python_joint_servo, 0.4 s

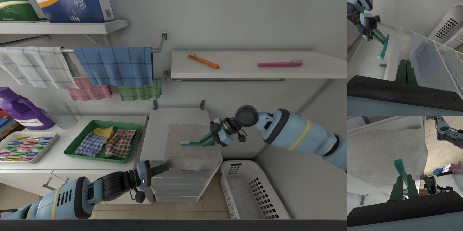R joints 84 51 -75 107 98 -61 -42, 456 -137 946, 0 59 -81, -100 0 1, 13. L joints 40 48 -67 119 34 -6 102, 371 33 882, 42 -88 -23, -22 15 -96, 2. Torso joints 471. Base. Head 0 43. Camera 153 0 1396, 73 0 -68, 0 -100 0
right.servo_j([1.458, 0.890, -1.317, 1.868, 1.706, -1.072, -0.727])
right.gripper.move(0.013)
left.servo_j([0.692, 0.842, -1.166, 2.085, 0.601, -0.107, 1.774])
left.gripper.move(0.002)
torso.move(0.471)
base.move(0.000, 0.000, 0.000)
head.move(0.001, 0.749)

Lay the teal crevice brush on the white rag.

right.servo_j([1.429, 0.870, -1.346, 1.816, 1.692, -1.032, -0.773])
right.gripper.move(0.000)
left.servo_j([0.691, 0.841, -1.169, 2.082, 0.601, -0.104, 1.774])
left.gripper.move(0.000)
head.move(-0.002, 0.748)
